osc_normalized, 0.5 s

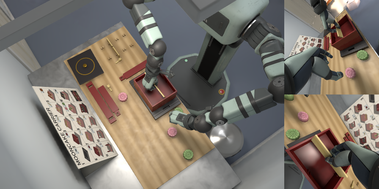R 461 -12 136, -38 8 -92, 92 0 -38, 0, tips 15 35 104, 18 48 103, 4 46 102, -11 56 102. L 519 188 176, 0 1 -100, -28 96 1, 37, tips 12 -5 104, 13 -73 105, 5 -36 62, -8 -34 55. Base. Camera 806 310 1351, -21 -26 -94, -72 69 -3

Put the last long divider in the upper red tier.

[0.011, -0.004, -0.051, 0.000, 0.001, -0.040, 0.99, 0.000, 0.000, 0.000, 0.000, 0.000, 0.000, 0.000, 0.000, 0.000, 0.000, 0.000, 0.000, 0.000, 0.000, 0.000, 0.000, 0.000, 0.000, 0.10, 0.000, 0.000, 0.000, 0.000, 0.000, 0.000, 0.000, 0.000, 0.000, 0.000, 0.000, 0.000, 0.000, 0.000, 0.000]
